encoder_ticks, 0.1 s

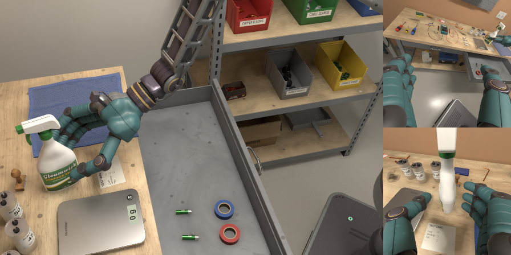R joints 77 44 10 97 129 39 -82, 532 -943 255, 77 -43 -47, -49 -87 -1, 96, tips 0 -64 232, 37 60 234, 0 60 234, -37 60 234. L joints 27 25 14 139 -80 -34 114, 593 42 434, 48 -73 -49, -72 -65 26, 202, tips 0 120 232, 37 -117 234, 0 -117 234, -37 -117 234. Torso joints 241. Camera 951 -322 1142, -58 -33 -75, -51 86 2
2921,2546,2156,3156,3513,2493,1117,96,0,-64,232,37,60,234,0,60,234,-37,60,234,2361,2335,2207,3626,1139,1664,3343,202,0,120,232,37,-117,234,0,-117,234,-37,-117,234,241

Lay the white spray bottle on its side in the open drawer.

2913,2568,2161,3129,3530,2482,1104,94,0,-62,232,37,59,234,0,59,234,-37,59,234,2362,2337,2206,3626,1139,1663,3340,202,0,120,232,37,-117,234,0,-117,234,-37,-117,234,242
